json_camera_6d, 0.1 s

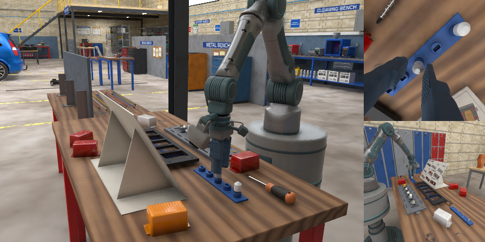R 109 148 947, -2 97 26, -55 21 -81, 31. Base. Camera 1301, 1 -97 -25
{"arm": {"position": [0.109, 0.148, 0.947], "rotation": [0.837, 0.154, -0.525, -0.547, 0.208, -0.811], "gripper": 0.031}, "base": [0.000, 0.000, 0.000]}

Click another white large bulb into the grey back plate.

{"arm": {"position": [0.110, 0.162, 0.953], "rotation": [0.837, 0.154, -0.525, -0.547, 0.207, -0.811], "gripper": 0.031}, "base": [0.000, 0.000, 0.000]}
